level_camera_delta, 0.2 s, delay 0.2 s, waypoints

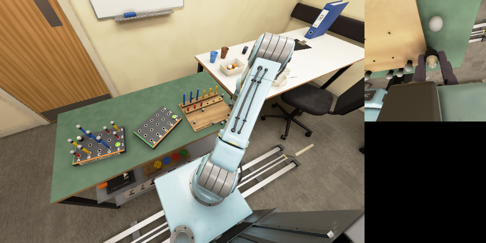R 336 662 578, 0 100 1, 90 0 44, 24. Camera 698, 0 81 58, 100 0 0

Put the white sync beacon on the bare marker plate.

R420470480499501500476
